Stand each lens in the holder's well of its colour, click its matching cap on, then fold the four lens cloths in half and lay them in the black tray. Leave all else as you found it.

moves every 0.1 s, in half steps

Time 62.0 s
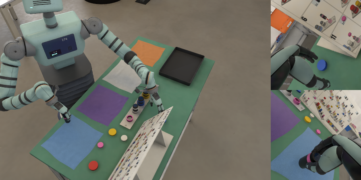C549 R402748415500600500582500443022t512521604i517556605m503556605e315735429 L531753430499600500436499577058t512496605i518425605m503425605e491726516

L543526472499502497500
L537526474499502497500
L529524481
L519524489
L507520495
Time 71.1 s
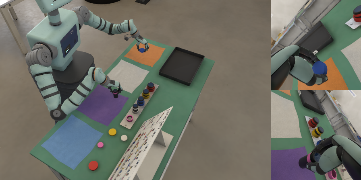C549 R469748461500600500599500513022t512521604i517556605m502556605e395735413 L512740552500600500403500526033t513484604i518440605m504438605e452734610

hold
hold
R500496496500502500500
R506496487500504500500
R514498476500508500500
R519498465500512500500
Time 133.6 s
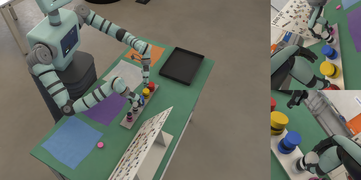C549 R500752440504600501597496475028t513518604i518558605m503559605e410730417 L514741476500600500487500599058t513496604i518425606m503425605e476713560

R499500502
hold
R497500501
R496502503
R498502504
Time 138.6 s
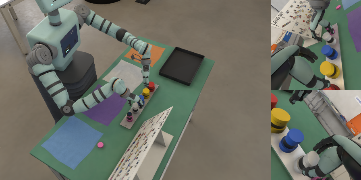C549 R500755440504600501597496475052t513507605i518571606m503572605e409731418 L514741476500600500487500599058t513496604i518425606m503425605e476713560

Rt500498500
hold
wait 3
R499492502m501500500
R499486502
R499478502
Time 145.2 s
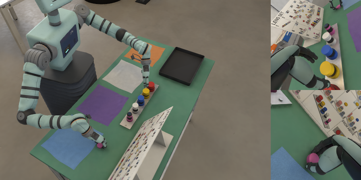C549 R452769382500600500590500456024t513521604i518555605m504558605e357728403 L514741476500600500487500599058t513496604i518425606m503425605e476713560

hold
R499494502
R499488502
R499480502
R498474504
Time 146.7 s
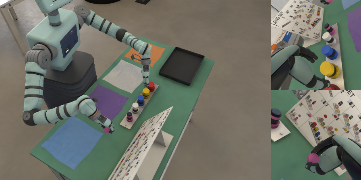C549 R464746395500600500590500457023t513521604i518555605m504558605e371721397 L514741476500600500486500599058t513496604i518425606m503425605e476713560

R553492557500494500500
R555496560498492499500
R555498560499492497500
R553498559499492497500
R553498559498494499500
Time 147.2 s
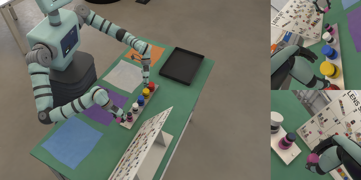C549 R479746411501600499593499464023t513521604i518555605m504558605e388724401 L514741476500600500486500599058t513496604i518425606m503425605e476713560

R553498559499494497500
R548500552499494497500
R540502546501494498500
R528506534
R517510519498498499500
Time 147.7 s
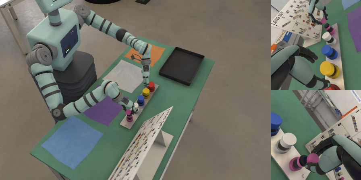C549 R491747424501600499595498468023t513521604i518555605m504558605e401726408 L514741476500600500487500599058t513496604i518425606m503425605e476713560

R506512510498498499500
R498510504
R497506501
R497504501
hold
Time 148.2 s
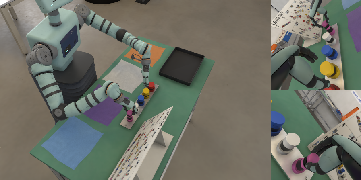C549 R492750425502600498595498469023t513521604i518555605m504558605e401728409 L514741476500600500486500599058t513496604i518425606m503425605e476713560

hold
hold
R498496504502500496500
hold
R496496503502500496500
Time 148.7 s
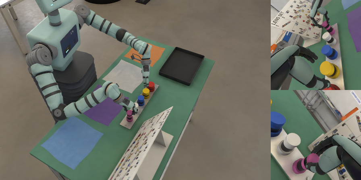C549 R492750425503600499595497469023t513521604i518555605m504558605e401728409 L514741476500600500487500599058t513496604i518425606m503425605e476713560

R496496503501500498500
R499498502
hold
R498498504
R498498504
R499500502
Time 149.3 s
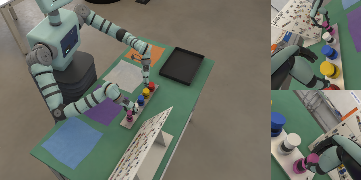C549 R492751425504600499595496469023t513521604i518555605m504558605e400728409 L514741476500600500487500599058t513496604i518425606m503425605e476713560

R499500502
R496500503
R496502503
R499502502
R499502502
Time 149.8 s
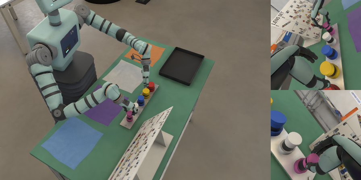C549 R492752425504600499595496469023t513521604i518555605m504558605e400729409 L514741476500600500487500599058t513496604i518425606m503425605e476713560

hold
R499500502
R499502502
hold
R497500501
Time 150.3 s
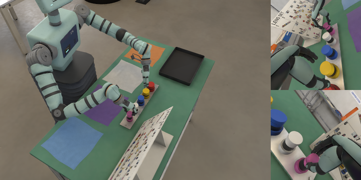C549 R492753425504600499595496469023t513521604i518555605m504559605e400729410 L514741476500600500486500599058t513496604i518425606m503425605e476713560

hold
R499500502
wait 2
R497502501
hold
R499504502
R499508502
R497510501
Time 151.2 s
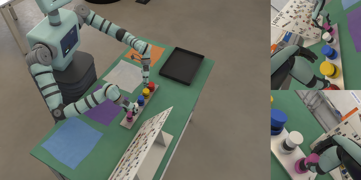C549 R492754425504600499595496469023t513521604i518554605m504558605e400729410 L514741476500600500487500599058t513496604i518425606m503425605e476713560

R497510501
hold
R497510501
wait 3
R498508499
R498506499
R498502499i499485494
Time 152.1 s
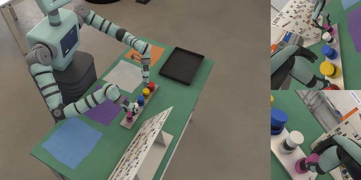C549 R492754426504600499595496469022t514521604i518554605m503558604e400730410 L514741476500600500487500599058t513496604i518425606m503425605e476713560

R498500499
R497498501
R497494501
R497494501
R497492501
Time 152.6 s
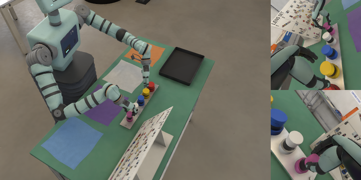C549 R492753425504600499595496469022t514521604i517553605m503558605e400729410 L514741476500600500487500599058t513496604i518425606m503425605e476713560

hold
hold
Rt501521493i500490497m500491497
Rt501519494i500491497
hold
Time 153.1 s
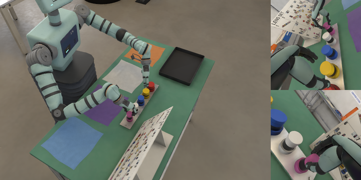C549 R492753425504600499595496469022t514521604i518554605m503558605e400729410 L514741476500600500487500599058t513496604i518425606m503425605e476713560

R499498502
R498502504
R498502504
R498500504t500516496i499492498m501493498
R499500502t500505499i500497499m500498499
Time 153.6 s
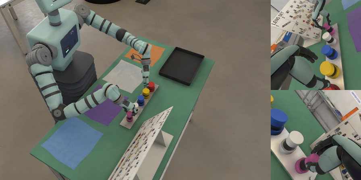C549 R492754426504600499595496469023t514521604i518554605m503558605e400729410 L514741476500600500486500599058t513496604i518425606m503425605e476713560

Rt500499500i500501500m500501500
Rt500499500i500501500
Rt500499500i500502500m500502500
Rt500498500i500502500m500503500
Rt500494500i500507500m500506500
Rt499489500i500513500m500511501
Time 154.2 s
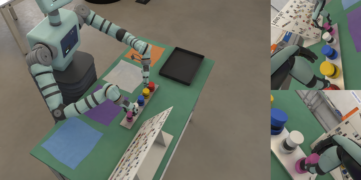C549 R492754426504600499595496469030t514517604i518558605m502562605e400730410 L514741476500600500487500599058t513496604i518425606m503425605e476713560

Rt499489500i500513500m501511501
Rt499493500m501506500
Rm501502500
Ri500502500
hold
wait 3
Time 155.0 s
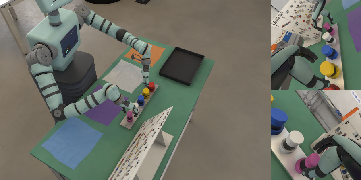C549 R492754425504600499595496469052t512507604i518572605m503572605e400729410 L514741476500600500487500599058t513496604i518425606m503425605e476713560

R499492502 L494496504500498500500
R499488502 L491496505500496500500t500499500i500499500
R498480504 L486498506500492500500i500501500
R496470503 L479498507500486500500m500501500
R491464505 L471496508498480499500t500495500
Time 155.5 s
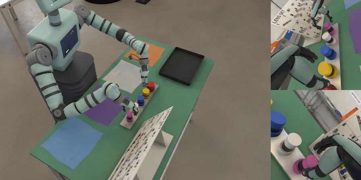C549 R492750425504600499595496469052t512507604i518572605m503572605e400728409 L511741477500600500480500598057t513495604i518426606m503425605e475715562

R483464507 L466496510498478499500t500498500m500502500
R472466511 L461496512500476500500t500496500i500502500
R461470512 L456498512499472502500t500491500i500507500m500504500
R447480517501500503500e475506492 L456498512500470500500t500499500i500499500m500501500
R436490522t500501500i500499500 L456498512500470500500t500494500i500503500m500503500
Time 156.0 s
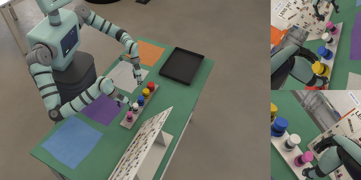C549 R483743428504600499595496469052t512507604i518572605m503572605e396727406 L501741479501600500456501590046t513488605i518430606m503429605e474720569

R429496523m500499500 L455498511500472500500t500504500i500499500m500501500
R426502524499498502500t500503500i500497500m500497500 L454500513500472500500t500502500i500502500m500502500
R424506523t500506500i500496500m500498500 L454502513502470501500m500501500
R426510524t500502500i500498500m500498500 L454506513501470503500t500501500i500502500m500501500
R430512524t500505500i500497500m500498500 L454506513500472500500t500496500m500501500
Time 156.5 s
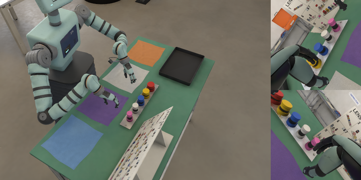C549 R463744434503600499595496470045t513511604i518568605m504570605e382729403 L489742482500600500433500574048t513491605i518430606m503430605e471724569

R436512522t501512498i500491499m500495499 L454506513500472500500t500499500m500502500
R447510518t500501500i500499500m500499500 L454508513500470500500t500496500i500502500
R457506515t500508499i500494499m500496499 L454508513498470499500t501491499i500506499m500504499
R471504510t500495501i500503501m500499501e479506506 L453508515500472500500t500498500i500501500m500501500
R483502507m500499500 L453506515501472498500t500494499i500504499m500503499
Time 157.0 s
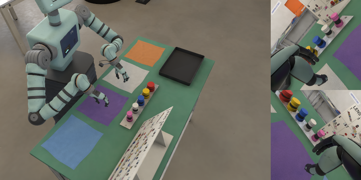C549 R450747437503600499595497470034t513518604i518563605m504565605e371731403 L476745485501600499415502553037t513484604i517435605m503434605e465731566

L456506512501472498500t499504500i500499500m500500501e469526476
R496498503t500498500i500501500 L462506510500476500500t500503500e475518479
L466506510500480500500e479514483
L473504509500484500500e485512486
L481500506500490500500e492506489
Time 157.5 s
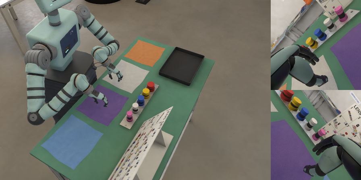C549 R449747438503600499595497470040t513513604i518565605m504566605e370731403 L466747487502600499406503533040t513487604i518434605m503434606e459737561

L489500504500494500500e498500495
Le500498496
hold
L498496504
hold
hold
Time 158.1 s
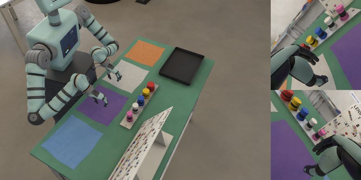C549 R449747438503600499595497470040t513513604i518566605m504566605e370731403 L465747488502600499405503531041t513487604i518434605m503434606e458737560

B499494497
B497482492
B495470486
B494460481
B492451476
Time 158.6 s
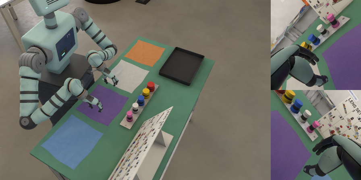C549 R441747425502600499594497466040t513513604i518566605m504566605e359731393 L458747474502600498406503535041t513487604i518434605m503434606e454737546

B490444473
B489439471
B489438470
B490440471
B490444473
